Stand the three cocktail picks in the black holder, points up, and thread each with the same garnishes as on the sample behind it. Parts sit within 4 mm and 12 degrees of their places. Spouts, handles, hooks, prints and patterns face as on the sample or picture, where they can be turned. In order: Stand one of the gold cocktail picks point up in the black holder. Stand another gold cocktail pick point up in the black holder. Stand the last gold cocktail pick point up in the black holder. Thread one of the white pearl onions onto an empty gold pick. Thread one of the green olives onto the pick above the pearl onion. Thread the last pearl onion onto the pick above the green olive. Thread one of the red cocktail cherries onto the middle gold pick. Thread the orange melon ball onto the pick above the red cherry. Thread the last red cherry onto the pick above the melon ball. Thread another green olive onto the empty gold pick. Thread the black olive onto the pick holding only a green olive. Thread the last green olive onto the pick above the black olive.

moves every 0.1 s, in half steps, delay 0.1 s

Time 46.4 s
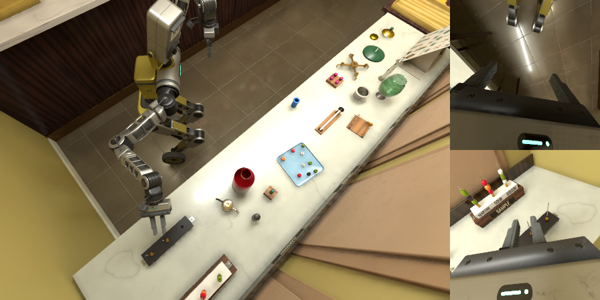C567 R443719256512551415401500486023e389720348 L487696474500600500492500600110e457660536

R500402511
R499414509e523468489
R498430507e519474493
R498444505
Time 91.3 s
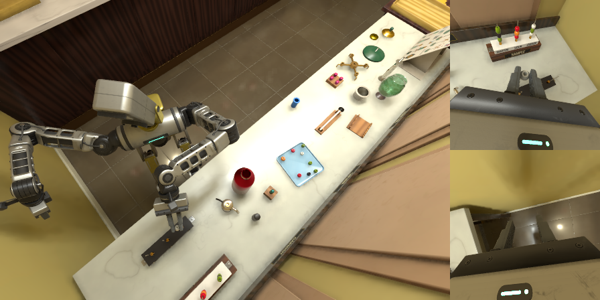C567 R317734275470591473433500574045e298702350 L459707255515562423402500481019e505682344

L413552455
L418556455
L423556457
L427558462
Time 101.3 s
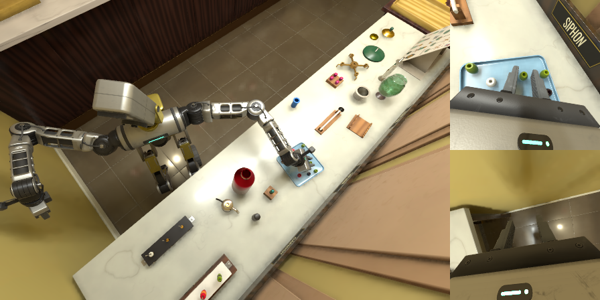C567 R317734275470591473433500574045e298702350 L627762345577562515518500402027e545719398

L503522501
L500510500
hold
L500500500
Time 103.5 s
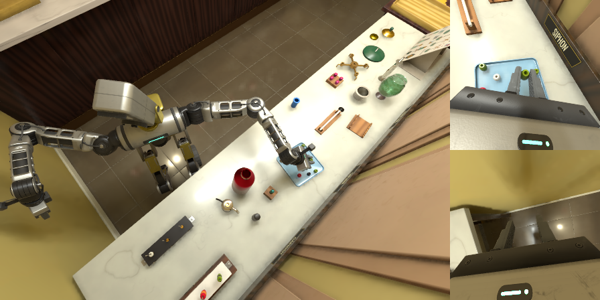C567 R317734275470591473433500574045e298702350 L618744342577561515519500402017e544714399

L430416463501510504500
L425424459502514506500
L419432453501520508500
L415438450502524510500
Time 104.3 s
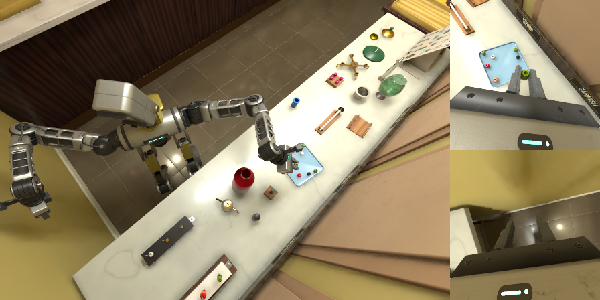C567 R317734275470591473433500574045e298702350 L584714323573569495491503400017e542702393

L400474438501536508500e490476474
L400480437500536506500e489478472
L398486437498536507500e488480470
L395490436498538505500e487482468
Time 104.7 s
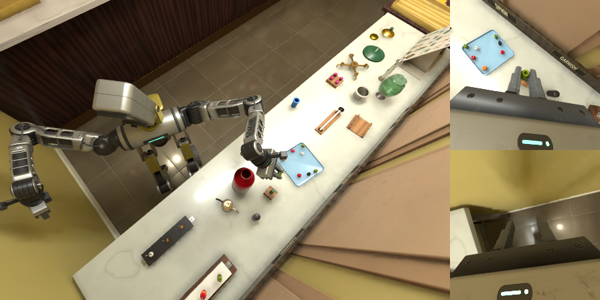C567 R317734275470591473433500574045e298702350 L560707309564573476463502407017e538695386

L397494436499538503500e487482467
L396498438499536503500
L396500438497536503500
L396504438496536501500
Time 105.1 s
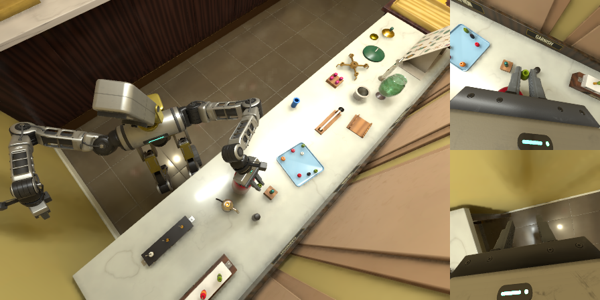C567 R317734275470591473433500574045e298702350 L540706297555574461442501419017e536692380

L396508438496534500500
L394510439495532498500e478488455
L395512441493532498500e475488454
L395514443493532498500e473492453
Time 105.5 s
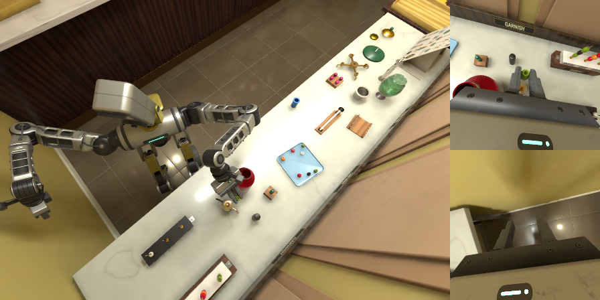C567 R317734275470591473433500574045e298702350 L518708284544572446423499436017e532690371

L395516443495530498500
L395518443494528496500
L395520443492526497500
L396522444492524497500
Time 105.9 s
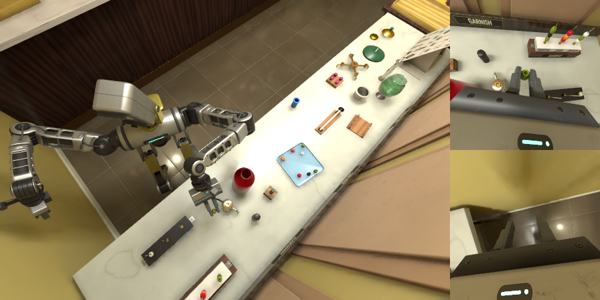C567 R317734275470591473433500574045e298702350 L492712271531568434410498457017e523689356

L397524446494522496500
L397526446494520496500e446500444
L398528448495518498500e442502446
L398528448495516498500e437506445
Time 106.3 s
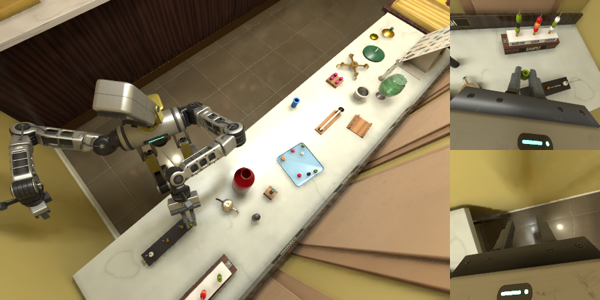C567 R317734275470591473433500574045e298702350 L470717259522565427404499471017e511689344

L398530450495512498500
L399532452495510498500
L404532454
L409532456497504499500
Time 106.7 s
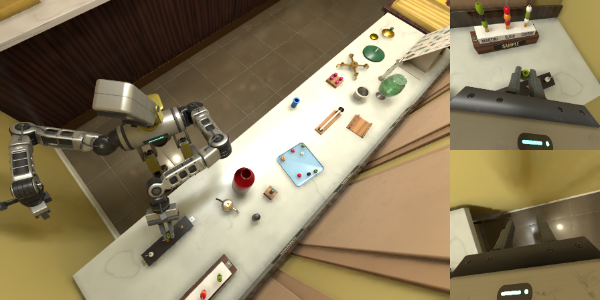C567 R317734275470591473433500574045e298702350 L451723250517562424402500479017e499691335

L414530461
L424528466
L443520475
L464512484
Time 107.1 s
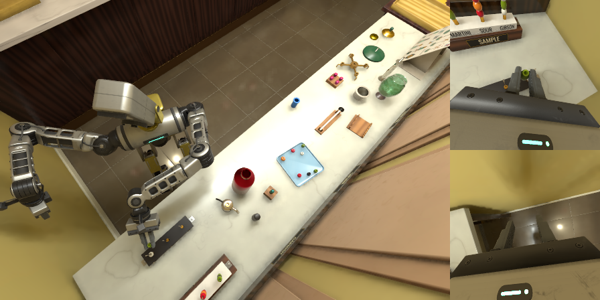C567 R317734275470591473433500574045e298702350 L432729241516562423402500480017e481696327

L484504491
hold
L500500500
hold
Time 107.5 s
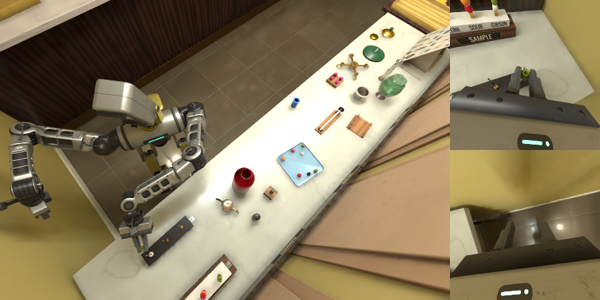C567 R317734275470591473433500574045e298702350 L428731239516561423402500480017e476698326

hold
L502500484
L505502470
L507504469
L506504476
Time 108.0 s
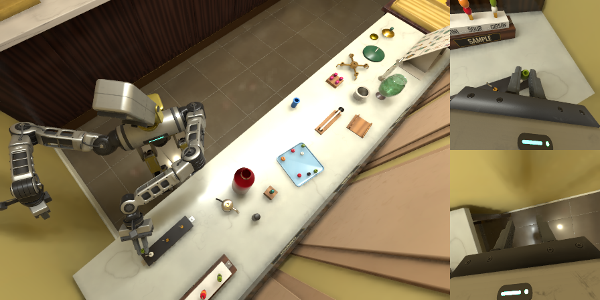C567 R317734275470591473433500574045e298702350 L428731235516561423402500480017e474700325

L502504484
L500504489
L500506494
L501506497
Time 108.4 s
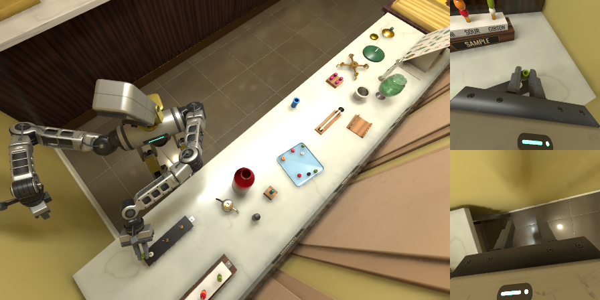C567 R317734275470591473433500574045e298702350 L429732232516561423402500480017e472701325

L502508499
L500508500
L500510500
L500512500
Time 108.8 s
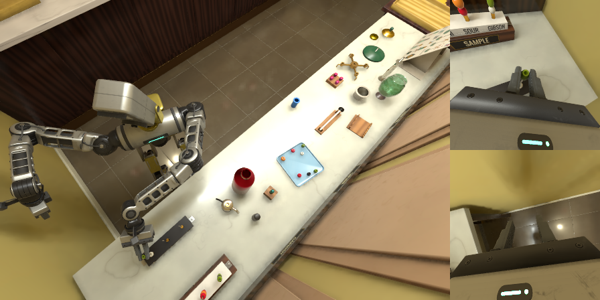C567 R317734275470591473433500574045e298702350 L429733232516561423402500480017e472702324

L500514500
L499514498
L499514498
hold
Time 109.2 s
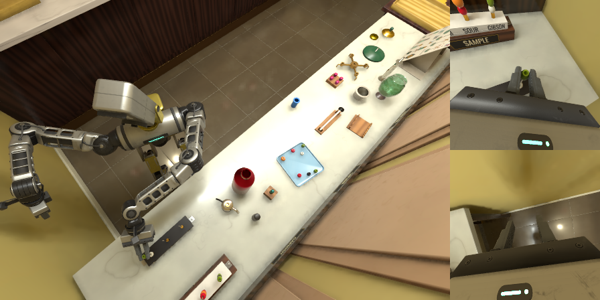C567 R317734275470591472433500574045e298702350 L429734232516561422402500480017e473702324

L498512501
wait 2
L500508500
L500504500503500501510
hold
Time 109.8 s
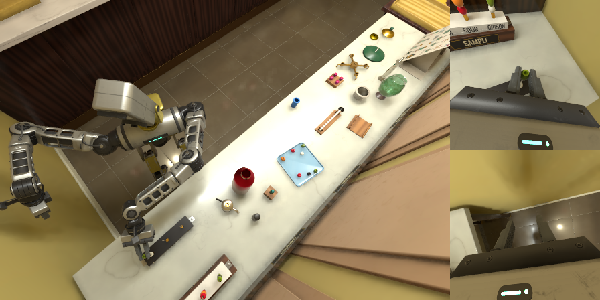C567 R317734275470591472433500574045e298702350 L429734232516561422402500480017e473702324

hold
hold
L498498501
L499494498490500497500
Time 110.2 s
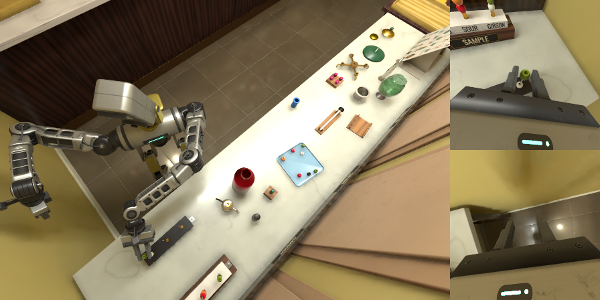C567 R317734275470591473433500574045e298702350 L429735232516561423402500480027e473703324

L500488496476500494500
L502482493460500490500
L504476494446500489500
L501474497442500489500
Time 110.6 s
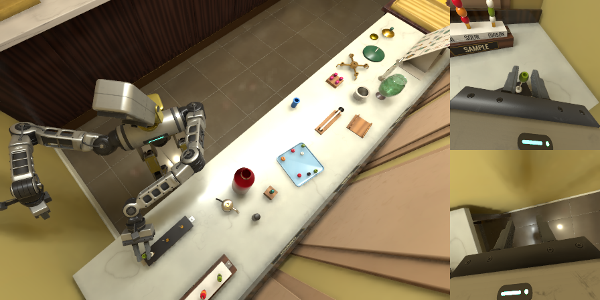C567 R317734275470591473433500574045e298702350 L429733231518547414402501480027e474701325

L500474500442500489500
L496478501451500491500e488506498
L497484503465500494481e487504499
L499490503483500496500
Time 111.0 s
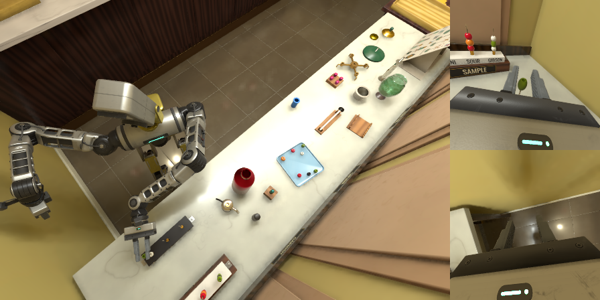C567 R317734275470591473433500574045e298702350 L429728231520508402402500480027e474702325

L500496500495500498500
hold
L500502500
L502508499
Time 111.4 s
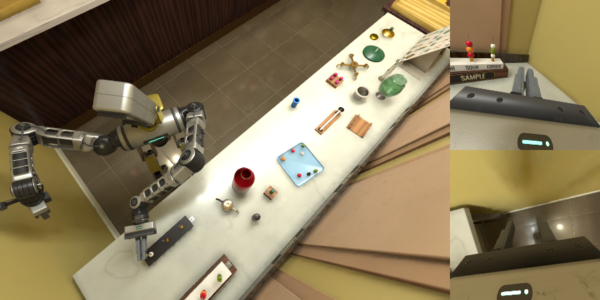C567 R317734275470591473433500574045e298702350 L429726231519500402402500481006e473702325

L502516499
L502518499
L500520500
L498534501
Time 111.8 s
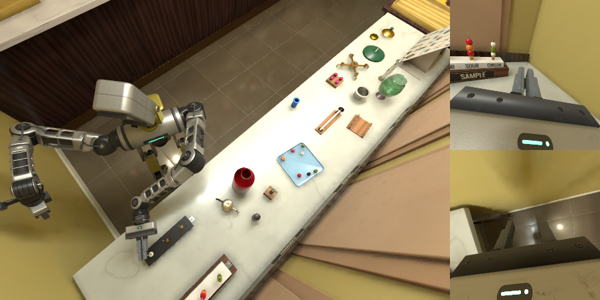C567 R317734275470591473433500574045e298702350 L429728231519500402402500481006e473703324

L498548501
L498550501
L498544501
L497534499
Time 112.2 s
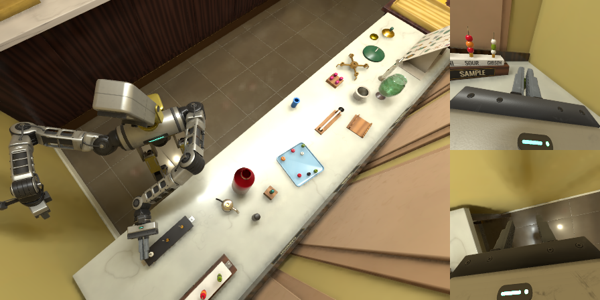C567 R317734275470591472433500574045e298702350 L429733231520498402402500480006e473706323

hold
hold
hold
L498528501
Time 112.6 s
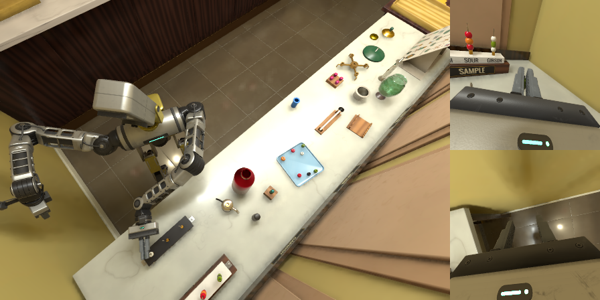C567 R317734275470591472433500574045e298702350 L429735231520498402402500480006e473708323

L498538501
L500554500e490516496
L500562500e485518495
L498560501e485520495
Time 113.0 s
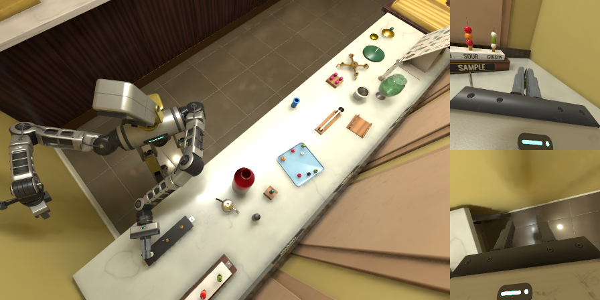C567 R317734275470591472433500574045e298702350 L429740231520498402402500480006e472709322

L498550501e488516496
L500534500
hold
hold
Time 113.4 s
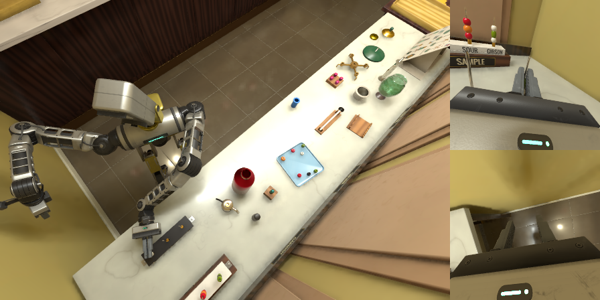C567 R317734275470591472433500574045e298702350 L429745231520497402402500480006e470712322

hold
L498516501
L498510501
L498506501
L498500501504500500508
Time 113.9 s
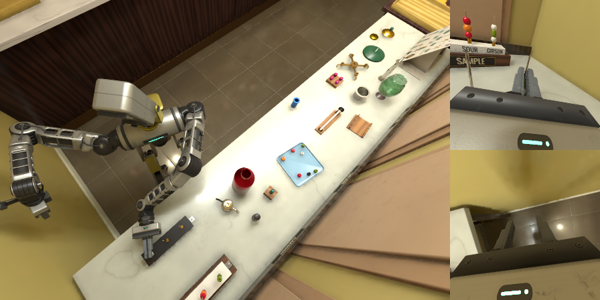C567 R317734275470591472433500574045e298702350 L429745231520499402402500480006e470711322

hold
hold
hold
L501500502
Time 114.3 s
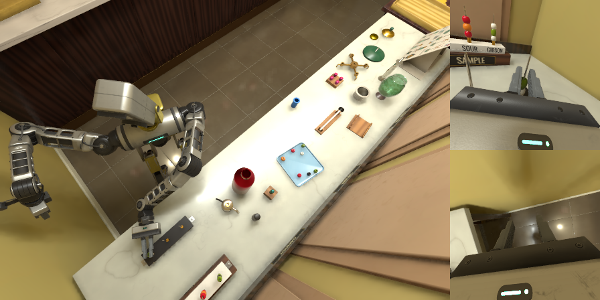C567 R317734275470591473433500574045e298702350 L429745231520500402402500480014e470711322

L498498512
L495494526505500502500
L491490542521500505500
L489488554535500508500
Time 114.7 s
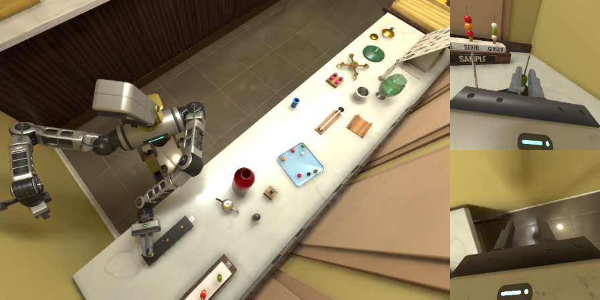C567 R317734275470591473433500574045e298702350 L428744237520507402402500480014e472707323

L488488552545500510500
L492490544551500510513e524454518
L497486542554500511500
L506476543549500511500
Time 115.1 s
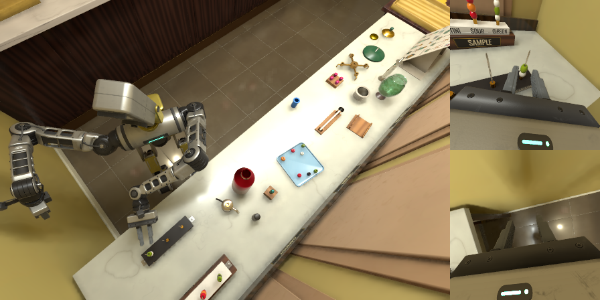C567 R317734275470591473433500574045e298702350 L426741247518542411402500480027e478697327

L524462544540500510500
L543450543528500506500
L562438542516500502500
L574432540
